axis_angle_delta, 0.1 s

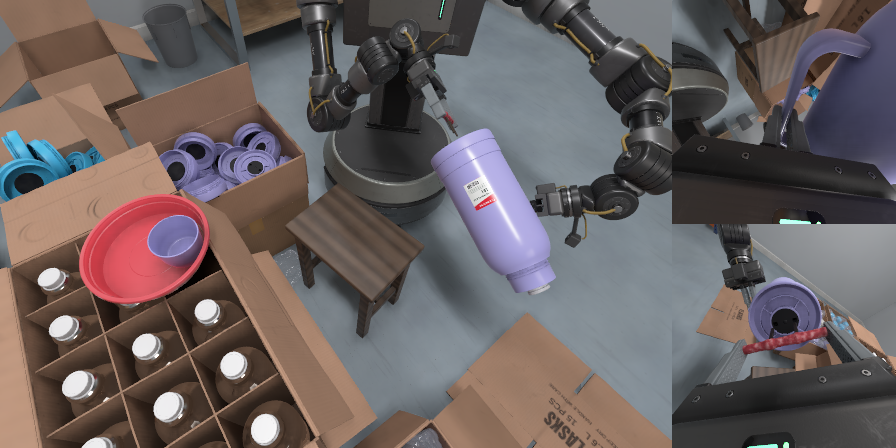R 456 114 747, 77 53 -36, 60 -39 70, 105. L 572 276 600, -2 -88 -47, 59 -39 70, 9. Camera 1130 4 1277, -55 -12 -83, -19 98 -1

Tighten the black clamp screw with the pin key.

right position: 1.9 0.7 -0.8; rotation: 0.78 0.56 -0.27 1.9; gripper: 9.6
left position: 0.0 0.0 0.2; rotation: -0.72 -0.70 0.00 0.8; gripper: 0.0
